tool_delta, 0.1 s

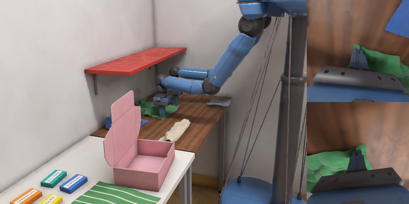R 122 628 1883, 0 100 0, 91 0 -42, 3. L 26 628 1665, -1 100 0, -91 -1 42, 2. Base. Camera 642, -1 31 95, 100 5 0

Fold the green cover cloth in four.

R500500501500500500506 L500500500500500500510 B500500500
